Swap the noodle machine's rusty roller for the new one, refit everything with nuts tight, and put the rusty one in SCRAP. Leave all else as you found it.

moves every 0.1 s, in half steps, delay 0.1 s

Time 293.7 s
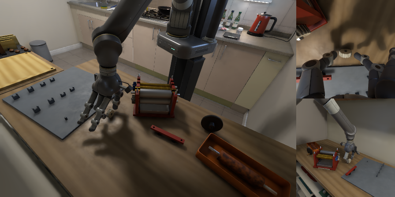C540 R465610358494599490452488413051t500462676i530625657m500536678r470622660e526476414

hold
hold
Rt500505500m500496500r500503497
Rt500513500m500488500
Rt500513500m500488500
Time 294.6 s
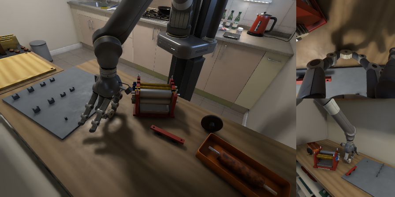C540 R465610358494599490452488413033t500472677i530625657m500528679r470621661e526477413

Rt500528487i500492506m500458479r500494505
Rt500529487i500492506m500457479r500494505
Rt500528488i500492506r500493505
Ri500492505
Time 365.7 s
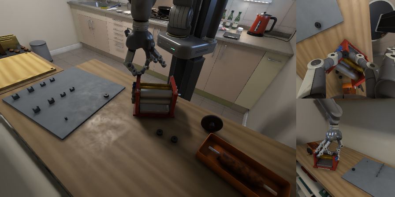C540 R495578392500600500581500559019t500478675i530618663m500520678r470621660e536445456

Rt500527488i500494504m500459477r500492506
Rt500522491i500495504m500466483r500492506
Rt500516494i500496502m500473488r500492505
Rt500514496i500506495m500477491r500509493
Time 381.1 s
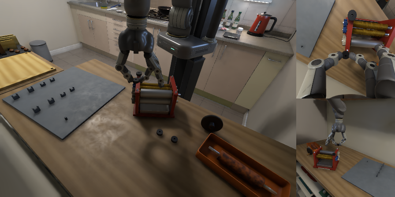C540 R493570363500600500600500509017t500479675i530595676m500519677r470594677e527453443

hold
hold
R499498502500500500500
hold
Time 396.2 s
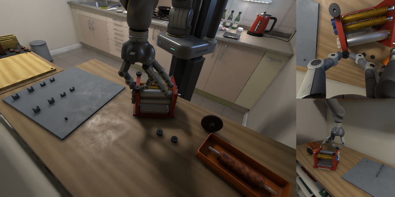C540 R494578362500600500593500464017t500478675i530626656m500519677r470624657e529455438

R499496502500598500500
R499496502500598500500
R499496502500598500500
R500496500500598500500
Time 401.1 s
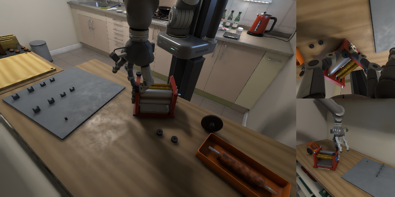C540 R494577362500600500431499572034t500471676i530625657m500528678r470624658e554461425

R500500500499404497500e473488516
R499498502500404500500
R502500501500402500500
R500500500500402500500
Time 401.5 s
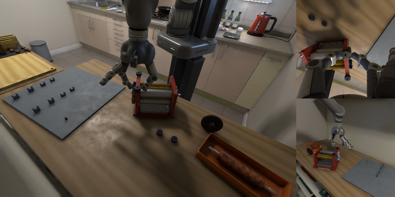C540 R494577362500600500400500504034t500471676i530625657m500528678r470624658e548458429

R497498501500402500500
R499500502500402500500
R500500500500404500500
R500498500500404500500
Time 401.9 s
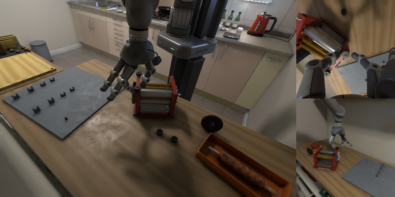C540 R494577362500600500426500433034t500471676i530625657m500528678r470624658e541456432

R500498500500402500500e481496509
R499500502501402498500
R500502500501404498500
R500500500500404500500
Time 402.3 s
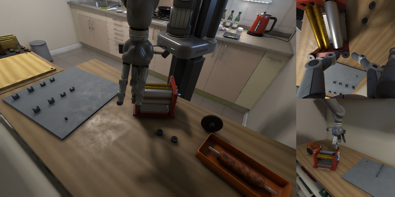C540 R494577362500600500492500400034t500471676i530625657m500528678r470624658e536455434

R500498500500402500500
R499500502500402500500
R500500500498402499500e484500510
R500500500500402500500
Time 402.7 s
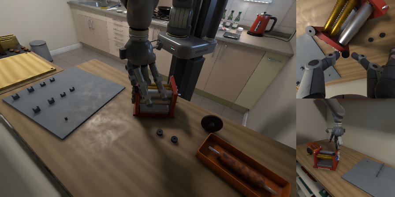C540 R494577362500600500563500423034t500471676i530625657m500528678r470624658e531455437

R500498500500404500500
R500500500500404500500
R499500502500404500500
R500500500500408500500
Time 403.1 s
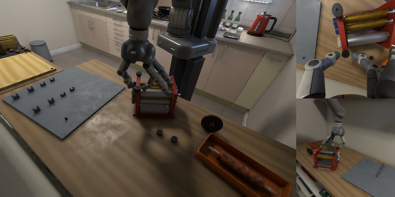C540 R494577362500600500599500488034t500471676i530625657m500528678r470624658e527455439

R500502500500418500500
R500502500500440500500
R500500500500460500500
R500500500500480500500
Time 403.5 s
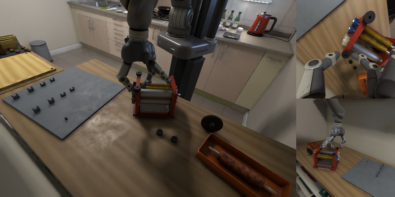C540 R494577362500600500588500547034t500471676i530625657m500528678r470624658e523455441

R500500500500494500500
hold
hold
hold
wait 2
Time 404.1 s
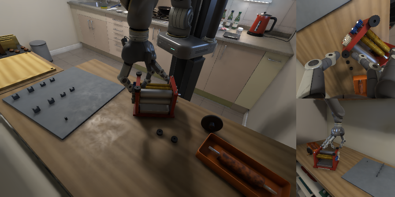C540 R494577362500600500583500555034t500471676i530625657m500528678r470624658e522455441

R499502502
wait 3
Rt500508500m500491500
Rt500502500i500499501m500495499r500501499
Rt500511497i500495504m500482494r500498501
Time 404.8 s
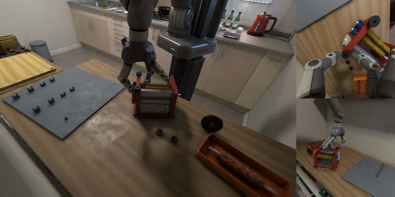C540 R494578362500600500583500555032t500472676i530625657m500527678r470624658e522455441

Rt500504500i500500501m500495500r500501499
Ri500501499m500502501
Rt500507498i500500501m500488496r500503497
Rt500518493i500494505m500470486r500499501
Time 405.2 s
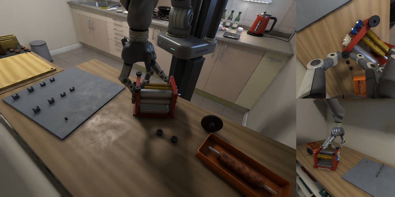C540 R494578362500600500583500555022t500476676i530623658m500521678r470621660e522455441

Rt500520491i500493506m500467483r500494505
Rt500517493i500492506m500472487r500492506
Rt500516494i500492506m500474489r500491506
Rt500511496i500492506m500481493r500492505
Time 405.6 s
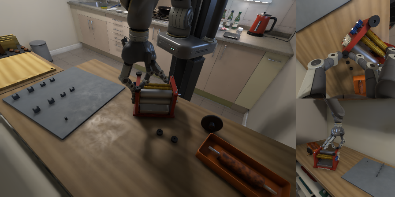C540 R494578363500600500583500555017t500478675i530617663m500519677r470616664e522455441

Ri500492505r500492505
Ri500492505r500492505
Ri500515488r500515489
Ri500516489r500516489
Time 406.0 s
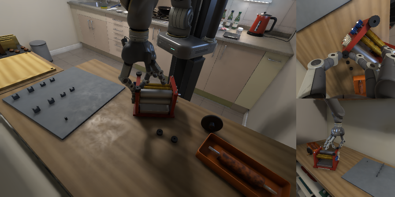C540 R494578362500600500583500555018t500478675i530607670m500519677r470605671e522455441

Ri500515488
Ri500507494r500508492
Ri500504496r500506494
hold
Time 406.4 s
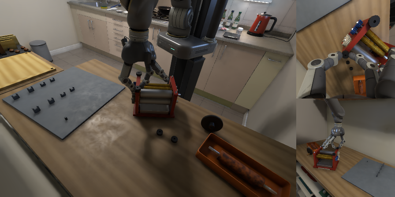C540 R494578362500600500583500555018t500478675i530624658m500519677r470621660e522455441

hold
hold
hold
hold
R500500500500516500500
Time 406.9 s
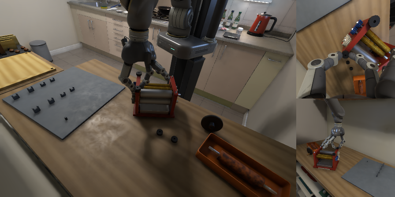C540 R494578362500600500583500555018t500478675i530626655m500519677r470626656e522455441

R500500500500534500500
R500500500500556500500e516498490
R500500500500576500500
R500500500500588500500
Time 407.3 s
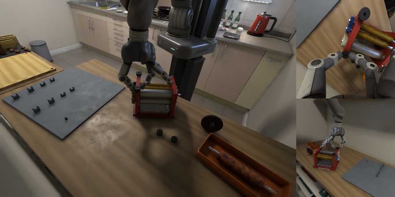C540 R494578362500600500597500525018t500478675i530626655m500519677r470626656e524455440

R500500500500596500500
R498500499500598500500
R498500499500598500500
R500500500500598500500e525502489
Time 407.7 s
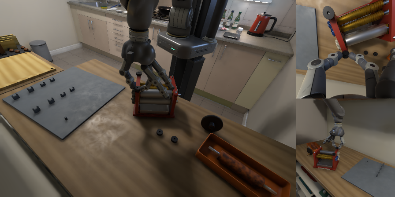C540 R495578362500600500588500453018t500478675i530626655m500519677r470626656e528455438

R500500500500598500500
R500500500500598500500
R499500502500598500500
R499500502500598500500
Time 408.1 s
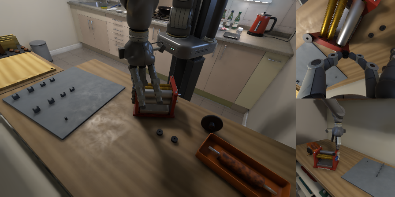C540 R495578362500600500530500405018t500478675i530626655m500519677r470626656e533455436

R499500502500598500500
R499500502500598500500e528504487
R499502502500598500500
R499500502500598500500
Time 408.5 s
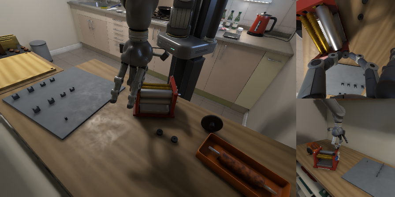C540 R494578362500600500456500410018t500478675i530626655m500519677r470626655e538456433

R499500502500598500500
R502500501500598500500
R502500501500598500500
R502502501500598500500e533510482
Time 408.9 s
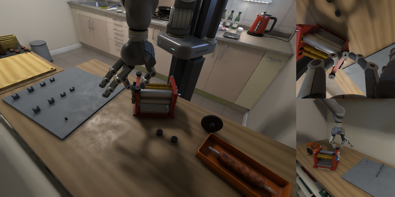C540 R494578362500600500406500466018t500478675i530626655m500519677r470626655e543457431

R502500501500598500500
R502500501502598501500
R500502500500598500500
R500500500500598500500
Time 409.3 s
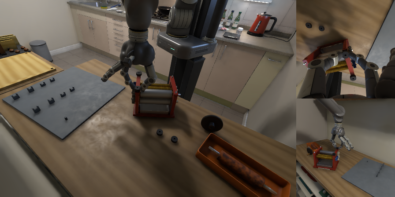C540 R494578362500600500409500542018t500478675i530626655m500519677r470626655e550459427

R502500501500598500500
R500502500500598500500
R502500501500598500500e540526475
R500500500502596501500
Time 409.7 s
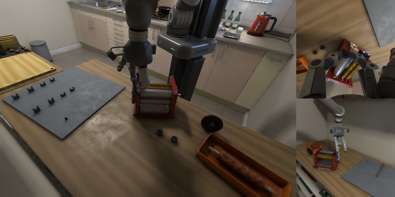C540 R494578362500600499464501593018t500478675i530626655m500519677r470626655e557462423

R501502498502596501500
R500500500500592500500
R500500500500582500500
R501502498500560500500
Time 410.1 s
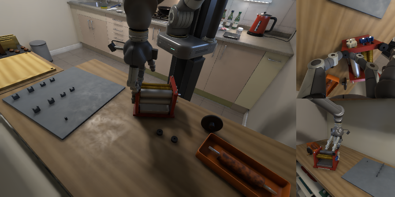C540 R494578362500600500535500594018t500478675i530626655m500519677r470626655e566469418

R500500500500540500500
R500500500500520500500
R500502500500506500500
hold
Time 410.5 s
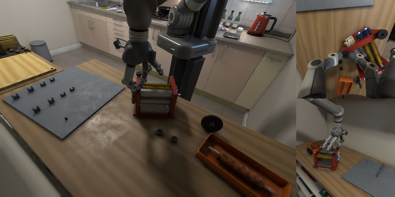C540 R494578362500600500558500581018t500478675i530626655m500519677r470626655e570473415

hold
Rt500506498m500490497
Rt500499500m500499500
Rt500498500m500501500
Rt500497500m500502500
Rt500497500m500503500
Rt500494500m500506500
Ri500499501m500506500r500499501
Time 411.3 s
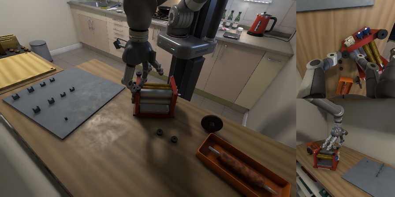C540 R495578362500600500558500581023t500475675i530626655m500522678r470626655e570473415

Rt500497501
Rt500498501
Ri500499501
R500498500500492500500
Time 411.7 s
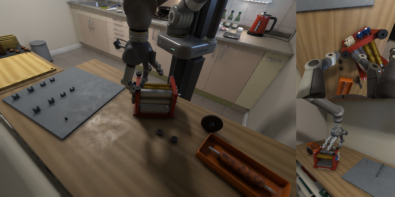C540 R494578362500600500558500581034t500470676i530625656m500528678r470625656e570473415

R500498500500476500500
R500498500500456500500
R500498500500436500500
R500498500500418500500
